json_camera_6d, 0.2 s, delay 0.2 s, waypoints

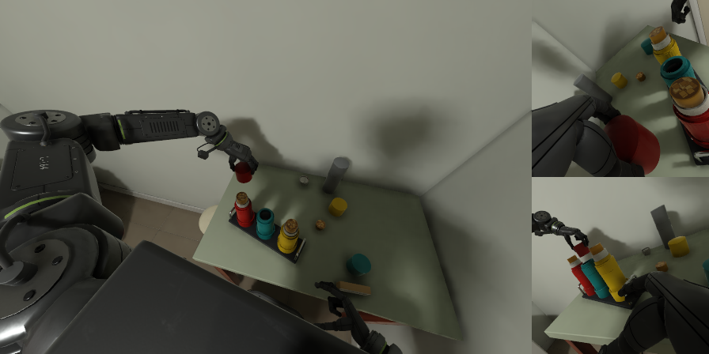R 138 336 465, -92 5 40, 22 -76 61, 77, tips 13 -6 105, 20 84 105, 5 84 105, -8 34 55, -18 32 50. L -80 -25 633, 0 61 79, -99 -9 7, 53, tips 13 -7 105, 20 -72 105, 5 -72 105, -8 -35 48, -18 -35 43. Base. Head 23 52. Camera 676, 0 -62 -78
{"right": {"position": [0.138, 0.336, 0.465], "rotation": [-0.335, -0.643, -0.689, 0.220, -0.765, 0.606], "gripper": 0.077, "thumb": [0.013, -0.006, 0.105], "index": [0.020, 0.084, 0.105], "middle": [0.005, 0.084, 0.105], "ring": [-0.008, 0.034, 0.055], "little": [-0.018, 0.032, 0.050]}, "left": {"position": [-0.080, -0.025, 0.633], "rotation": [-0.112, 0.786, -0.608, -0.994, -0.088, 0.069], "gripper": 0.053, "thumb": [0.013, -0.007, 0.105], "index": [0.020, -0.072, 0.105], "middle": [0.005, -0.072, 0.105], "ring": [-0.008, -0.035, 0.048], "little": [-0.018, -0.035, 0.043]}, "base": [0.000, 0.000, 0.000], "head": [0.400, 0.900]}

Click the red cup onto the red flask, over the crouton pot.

{"right": {"position": [0.138, 0.337, 0.465], "rotation": [-0.336, -0.645, -0.686, 0.222, -0.762, 0.608], "gripper": 0.077, "thumb": [0.014, -0.006, 0.105], "index": [0.020, 0.084, 0.105], "middle": [0.005, 0.084, 0.105], "ring": [-0.008, 0.034, 0.054], "little": [-0.018, 0.032, 0.050]}, "left": {"position": [-0.080, 0.001, 0.536], "rotation": [-0.447, 0.701, -0.556, -0.895, -0.353, 0.274], "gripper": 0.038, "thumb": [0.014, -0.025, 0.103], "index": [0.019, -0.064, 0.106], "middle": [0.005, -0.061, 0.103], "ring": [-0.009, -0.035, 0.047], "little": [-0.018, -0.034, 0.044]}, "base": [0.000, 0.000, 0.000], "head": [0.400, 0.900]}
